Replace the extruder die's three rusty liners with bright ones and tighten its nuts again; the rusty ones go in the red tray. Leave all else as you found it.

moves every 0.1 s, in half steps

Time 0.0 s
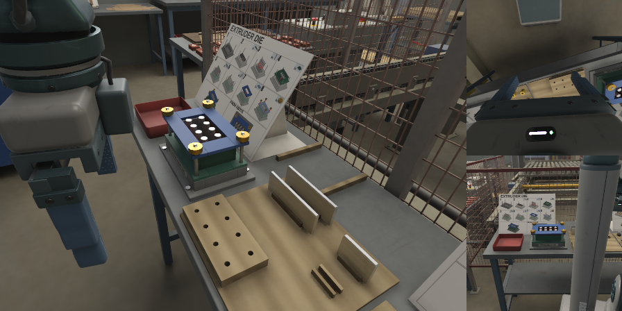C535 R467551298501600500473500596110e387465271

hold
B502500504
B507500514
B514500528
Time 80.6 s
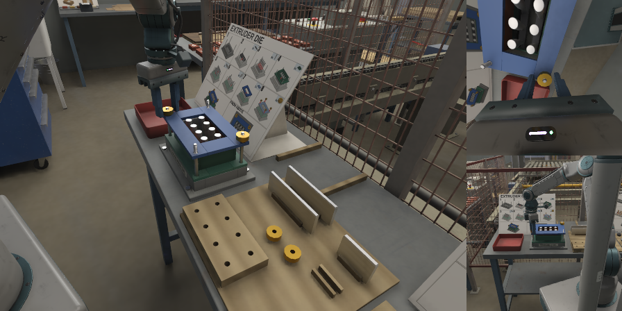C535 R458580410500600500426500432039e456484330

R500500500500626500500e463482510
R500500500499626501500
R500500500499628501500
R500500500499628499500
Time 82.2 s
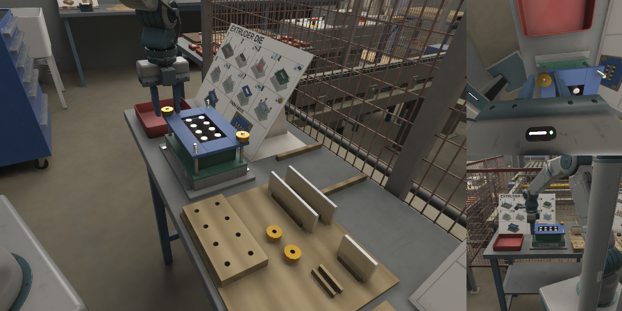C535 R458580410500600501593500537039e431477339

R500500500499578499500
R499500501500532500500
hold
R501500499500500500500
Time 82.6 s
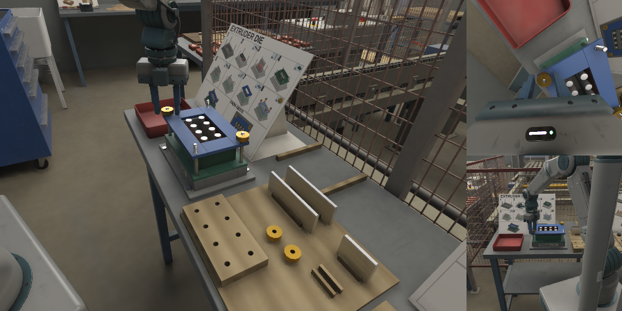C535 R458580410500600500600500502039e429477340

hold
hold
R500500500500452500479
R500500500500402500500
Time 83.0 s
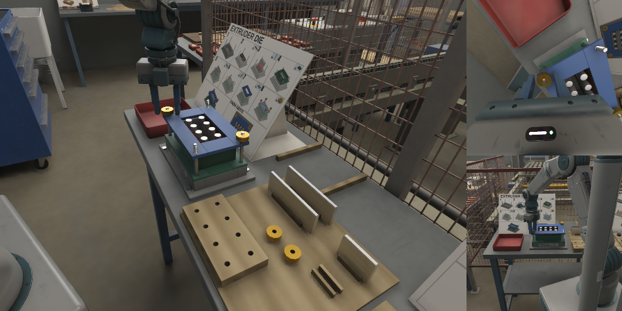C535 R458580410500600500599500512030e429477340

R500500500501374501500
R501498499501372501500e530504485
R501498499501372501500
R503498500501372501500
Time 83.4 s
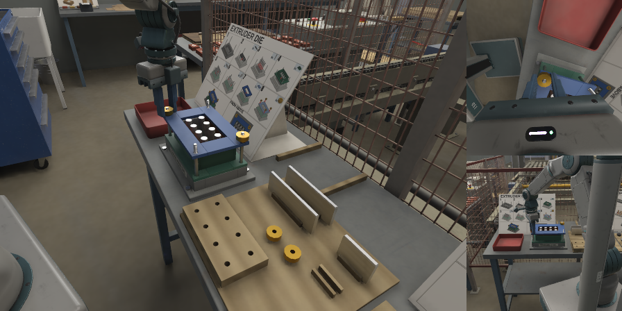C535 R458580410500600500555500584027e434478337

R503498500501374501500
R503498500501374501500
R503498500503372500500e531506487
R501498501503372500500
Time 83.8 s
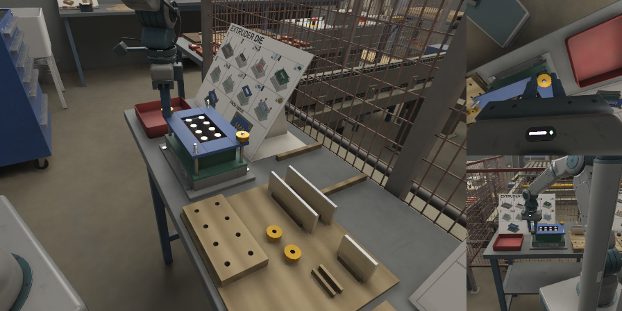C535 R458580410500600500470500596027e439478335

R501498501501372501500
R501498501501374501500
R503498503501372501500e537510487
R503498503501372501500
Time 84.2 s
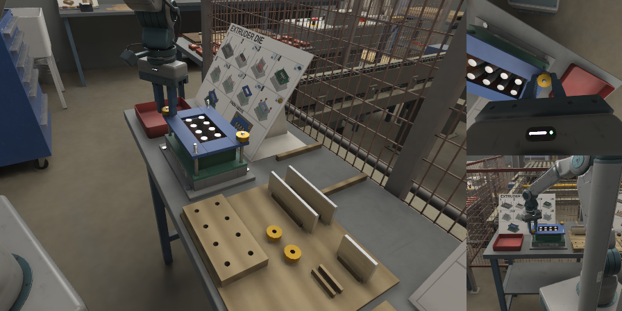C535 R458580410500600499408501538027e446480333

R503498503503372503500
R501498501503374503500
R500498503501374501500e546522484
R500498503501372501500
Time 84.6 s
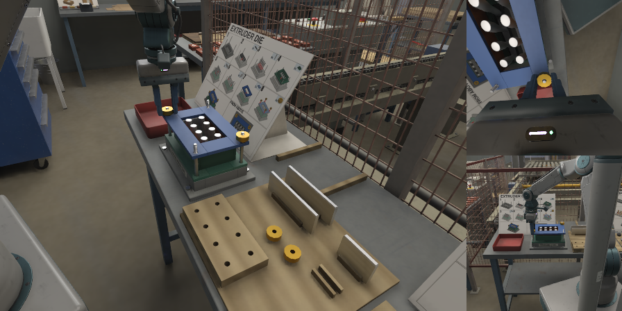C535 R458580410500600500411500454027e453483330

R500498503501372501500
R500498503501372501500
R501498501501372501500
R501498501501372501500e553536489
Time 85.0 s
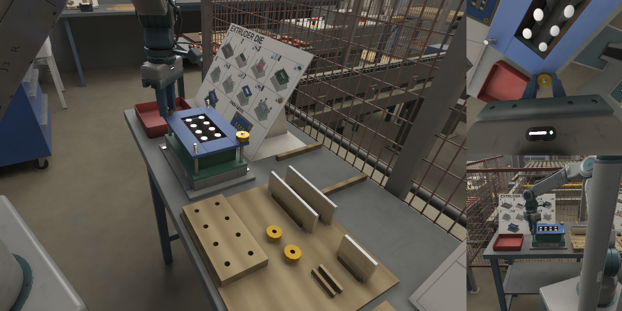C535 R458580410500600500479500402027e462488328

R500498500501374501500
R500498500501374501500
R500498500501372501500
R500498500501380501500
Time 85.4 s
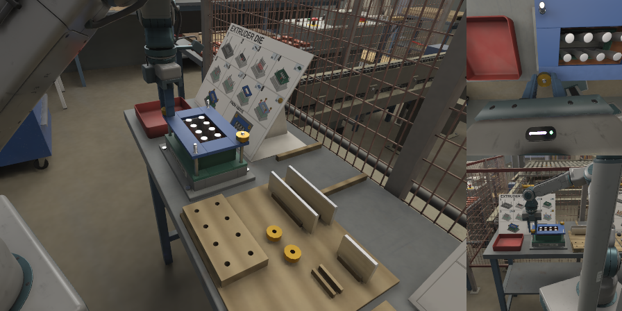C535 R458580410500600500562500422027e472496326

R500498500500422503500
R500498500500468503500e517518498
R500498500500494500500
hold
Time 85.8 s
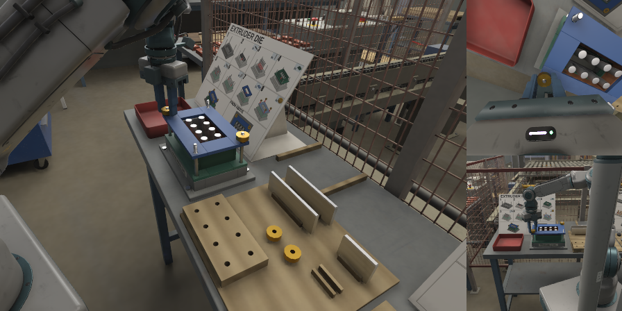C535 R458580410500600500585500448027e475500326

hold
R500498500500550500515
R500498500500598500512
R499498499500626500500e457458504
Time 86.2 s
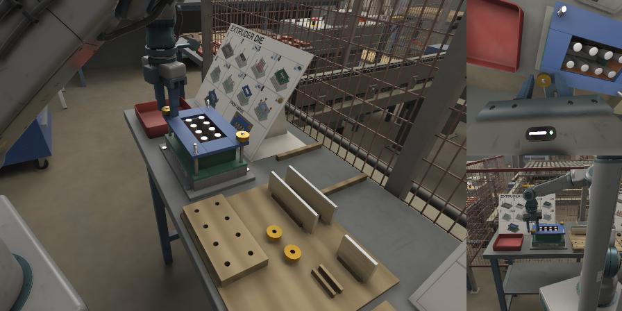C535 R459580410500600500565500424039e472496327

R499500499500626500500
R501500499500628500500
R500500500500628500500
R499500501500628500500e454470510
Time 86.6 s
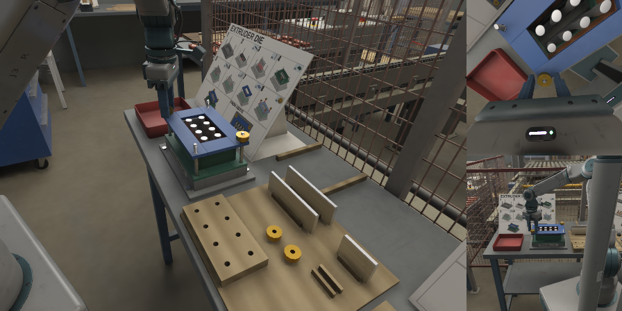C535 R458580410500600501483501401039e463488328

R500500500499626499500
R500500500497626500500
R500498500499626501500
R500500500500628500500e463480510
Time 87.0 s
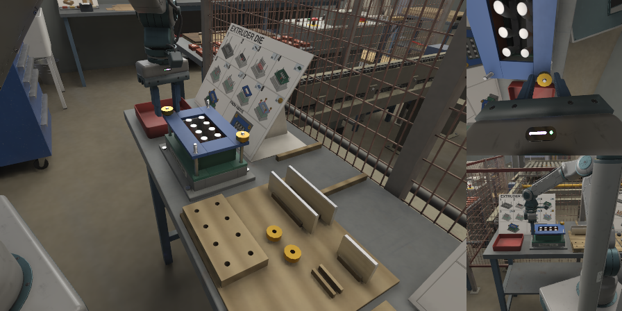C535 R458580410500600500414500450039e454483330

R501500499499628499500
R499500499499628499500
R500500500500626500500
R500498500500626500500
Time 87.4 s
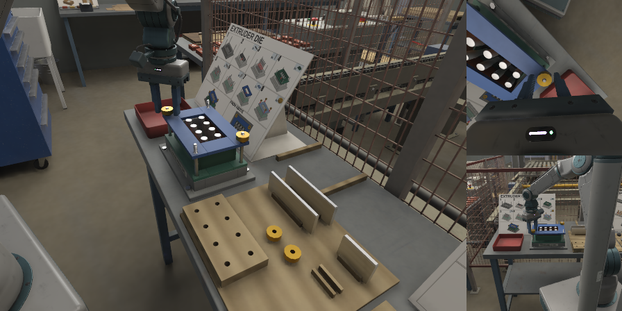C535 R458580410500600500406500535039e446480333

R500498500500626500500
R500500500499628499500e473494509
R499500499499628499500
R500500500500628500500
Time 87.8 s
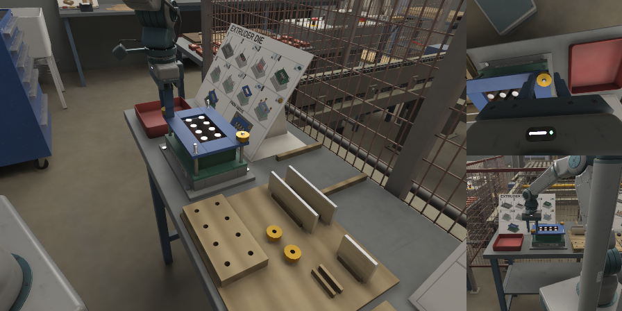C535 R458580410500600500467500594039e440479335

R500500500500626500500
R500500500500626500500
R500500500500626500500
R500500500500628500500
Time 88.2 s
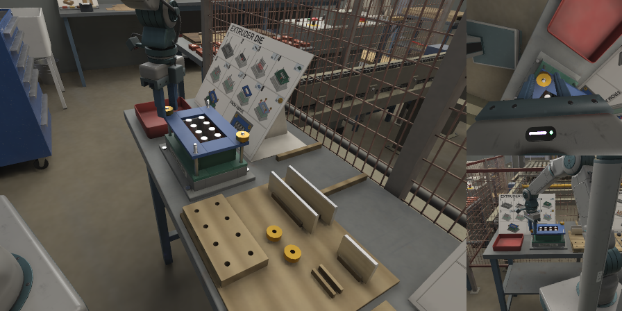C535 R458580410500600501551500586039e434477337

R500500500499628501500
R500500500499626501500e481498509
R500500500499618499500
R500500500499578499500
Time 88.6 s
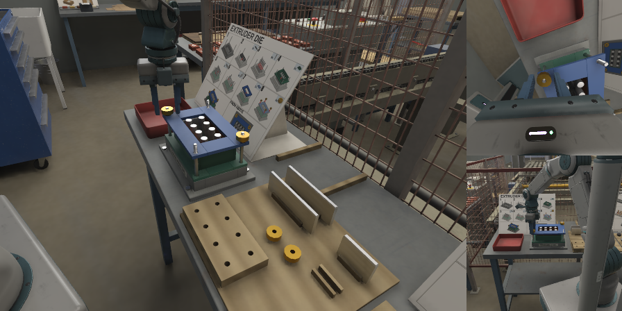C535 R459580410500600500599500517039e430477339

R500500500500534500500
hold
hold
hold
